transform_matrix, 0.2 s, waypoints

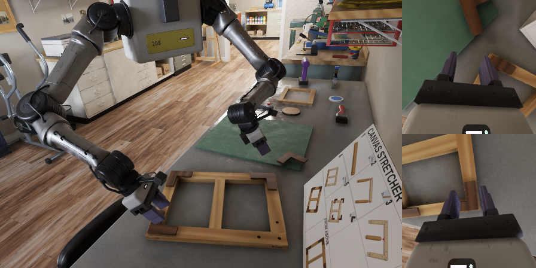R 539 -306 101, 36 43 -83, 77 -64 0, 43. L 465 146 96, 18 44 -88, 92 -39 0, 48. Camera 1041 -433 615, -76 42 -49, 52 85 -8
right matrix: 0.529 0.770 0.357 0.539 0.638 -0.638 0.432 -0.306 0.560 -0.001 -0.828 0.101; gripper: 0.043
left matrix: 0.348 0.919 0.185 0.465 0.808 -0.394 0.439 0.146 0.476 -0.003 -0.879 0.096; gripper: 0.048

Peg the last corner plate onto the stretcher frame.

right matrix: 0.529 0.770 0.357 0.539 0.638 -0.638 0.431 -0.306 0.559 0.000 -0.829 0.101
left matrix: 0.201 0.974 0.106 0.476 0.857 -0.227 0.462 0.177 0.474 -0.002 -0.880 0.097
